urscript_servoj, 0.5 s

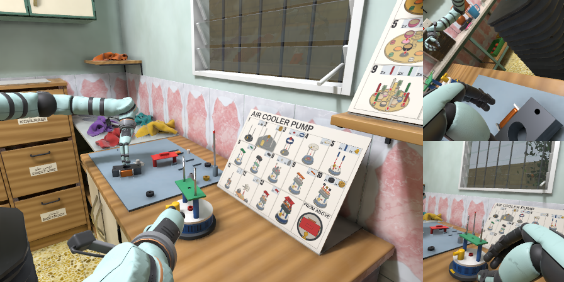R joints -19 64 26 117 141 -54 -3, 380 -345 163, 13 74 -66, 90 19 39, 12, tips 13 27 104, 18 52 106, 4 52 105. L joints 72 57 -65 66 154 -102 -63, 528 248 72, 0 -1 -100, 41 91 -1, 78, tips 13 6 104, 18 -84 105, 4 -84 106. Torso joints 247. Base. Camera 216 -728 464, 56 76 -32, 80 -59 -1
servoj([-0.3308, 1.1215, 0.4530, 2.0341, 2.4633, -0.9439, -0.0590]) # right
rq_move(217) # right
set_thumb([0.013, 0.027, 0.104]) # right
set_index([0.018, 0.052, 0.106]) # right
set_middle([0.004, 0.052, 0.105]) # right
servoj([1.2602, 0.9972, -1.1302, 1.1594, 2.6954, -1.7821, -1.0968]) # left
rq_move(8) # left
set_thumb([0.013, 0.006, 0.104]) # left
set_index([0.018, -0.084, 0.105]) # left
set_middle([0.004, -0.084, 0.106]) # left
set_torso([0.247])
set_base([0.000, 0.000, 0.0000])

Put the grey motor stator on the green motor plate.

servoj([-0.3300, 1.1216, 0.4522, 2.0339, 2.4634, -0.9438, -0.0591]) # right
set_thumb([0.012, 0.027, 0.104]) # right
set_index([0.018, 0.051, 0.105]) # right
servoj([1.2240, 0.9907, -1.1287, 1.1688, 2.6561, -1.7410, -1.1085]) # left
rq_move(6) # left
set_thumb([0.013, 0.007, 0.105]) # left
set_middle([0.003, -0.084, 0.106]) # left
